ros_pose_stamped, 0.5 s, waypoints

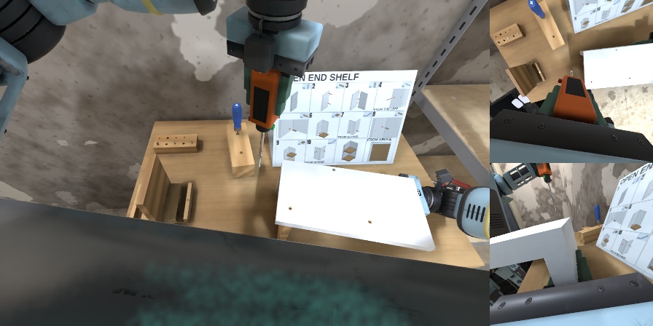R 442 -281 104, 4 100 3, 100 -4 0, 18. L 397 22 395, 1 1 -100, -37 -93 -1, 42. Base. Head 9 53. Camera 94 11 627, 59 9 -80, 15 -99 0
right_pose: {position: {x: 0.4415, y: -0.2806, z: 0.1042}, orientation: {x: -0.502, y: -0.484, z: -0.515, w: 0.498}}
right_gripper: {position: 0.0179}
left_pose: {position: {x: 0.3966, y: 0.0220, z: 0.3947}, orientation: {x: -0.982, y: 0.187, z: -0.004, w: 0.006}}
left_gripper: {position: 0.0418}
base: {forward: 0.0000, left: 0.0000, turn_left: 0.000}
head: {pan: 0.149, tilt: 0.929}

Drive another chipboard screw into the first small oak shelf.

right_pose: {position: {x: 0.4398, y: -0.2801, z: 0.1003}, orientation: {x: -0.500, y: -0.489, z: -0.514, w: 0.497}}
right_gripper: {position: 0.0003}
left_pose: {position: {x: 0.3394, y: -0.0647, z: 0.3947}, orientation: {x: -0.967, y: 0.253, z: -0.003, w: 0.004}}
left_gripper: {position: 0.0318}
base: {forward: 0.0000, left: -0.0001, turn_left: 0.000}
